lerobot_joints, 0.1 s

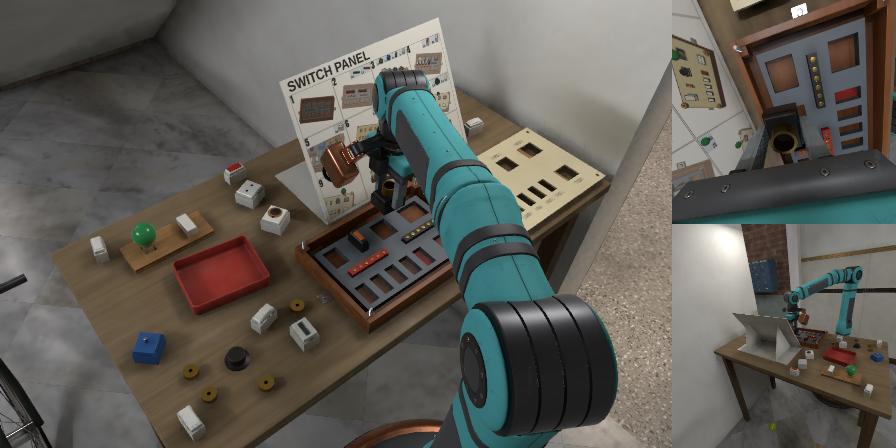R joints 44 -11 114 1 77 -117, 407 -328 934, 1 0 -100, -96 29 -1, 43. Base. Camera -13 387 1710, 42 -55 -72, -78 -62 2
{"j1.pos": 43.6, "j2.pos": -11.2, "j3.pos": 113.6, "j4.pos": 0.6, "j5.pos": 77.3, "j6.pos": -117.1, "grip.pos": 39, "forward.pos": 0.0, "left.pos": 0.0, "turn_left.pos": 0.0}

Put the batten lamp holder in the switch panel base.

{"j1.pos": 49.6, "j2.pos": -9.0, "j3.pos": 113.8, "j4.pos": -0.1, "j5.pos": 75.0, "j6.pos": -126.4, "grip.pos": 31, "forward.pos": 0.0, "left.pos": 0.1, "turn_left.pos": 0.0}
